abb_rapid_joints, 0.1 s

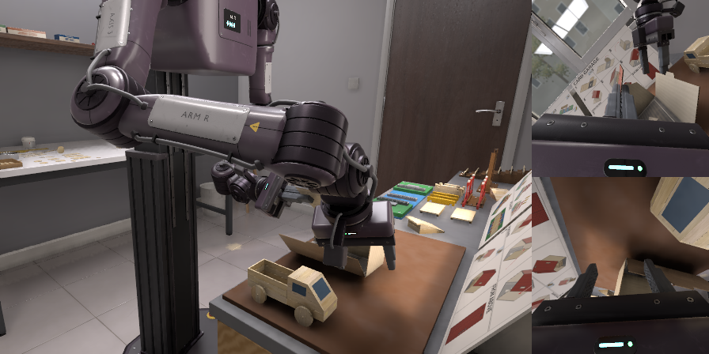R joints 12 29 -9 79 -75 -27 166, 483 -190 79, 18 53 -83, -97 -3 -23, 70. L joints -2 12 -85 74 69 20 -25, 345 -75 138, 91 -39 14, -15 -62 -77, 1. Torso joints 803. Base. Camera 533 -703 338, -40 88 -24, 91 42 3
T_ROB_R: MoveAbsJ [12.1,28.7,-9.3,78.9,-74.9,-26.8,165.7], vmax, fine, tool0;
T_ROB_R: g_MoveTo 69.9;
T_ROB_L: MoveAbsJ [-1.6,11.8,-85.3,74.0,69.1,20.1,-24.8], vmax, fine, tool0;
T_ROB_L: g_MoveTo 0.7;
Set_torso [802.5];
Set_base [0.0,0.0,0.0];

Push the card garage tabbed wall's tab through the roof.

T_ROB_R: MoveAbsJ [12.4,27.8,-10.1,78.7,-74.1,-27.6,165.8], vmax, fine, tool0;
T_ROB_R: g_MoveTo 69.8;
T_ROB_L: MoveAbsJ [-0.7,10.1,-87.1,72.0,68.6,17.9,-33.8], vmax, fine, tool0;
T_ROB_L: g_MoveTo 0.2;
Set_base [-0.1,0.0,0.0];
